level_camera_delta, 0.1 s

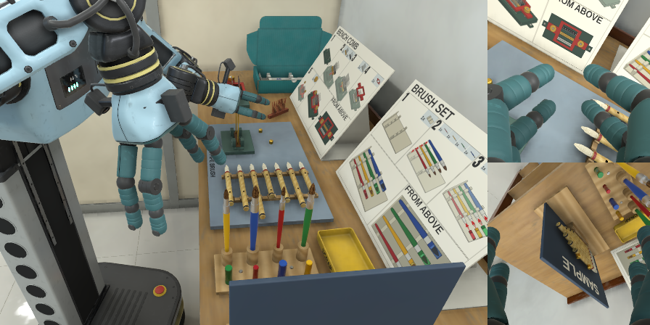R -73 278 351, 26 97 -4, 46 -9 88, 112, tips 19 -66 131, 19 66 131, -19 66 131, -19 -66 131. L 45 415 843, 83 42 36, 50 -28 -82, 24, tips 19 20 131, 19 -20 131, -19 -20 131, -19 20 131. Base. Camera 583, 1 57 82, 100 -2 0

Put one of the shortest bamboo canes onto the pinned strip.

R500500500r500500500 L501500496499502502501t500499500i500500500m500500500r500500500 B500500500
